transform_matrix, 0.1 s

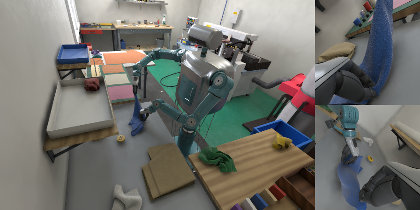R 456 -271 152, 5 9 -99, 49 86 11, 0, tips 15 40 125, 21 46 124, 5 53 127. L 450 -54 18, 3 -2 -100, -88 47 -4, 1, tips 15 -38 125, 22 -53 126, 5 -55 125. Base. Camera 751 825 860, -34 -73 -59, -92 38 7
right matrix: -0.869 0.492 0.049 0.456 0.494 0.864 0.095 -0.271 0.004 0.107 -0.994 0.152; gripper: 0.000; thumb: 0.015 0.040 0.125; index: 0.021 0.046 0.124; middle: 0.005 0.053 0.127
left matrix: -0.471 -0.881 0.034 0.450 -0.882 0.471 -0.021 -0.054 0.003 -0.040 -0.999 0.018; gripper: 0.001; thumb: 0.015 -0.038 0.125; index: 0.022 -0.053 0.126; middle: 0.005 -0.055 0.125
base: 0.000 0.000 0.000

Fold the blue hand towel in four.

right matrix: -0.870 0.491 0.049 0.456 0.494 0.864 0.095 -0.271 0.005 0.107 -0.994 0.151; thumb: 0.019 0.075 0.107; index: 0.019 0.027 0.114; middle: 0.005 0.040 0.120
left matrix: -0.472 -0.881 0.028 0.449 -0.882 0.472 -0.017 -0.053 0.001 -0.033 -0.999 0.014; gripper: 0.000; thumb: 0.019 -0.074 0.108; index: 0.019 -0.031 0.115; middle: 0.005 -0.043 0.119
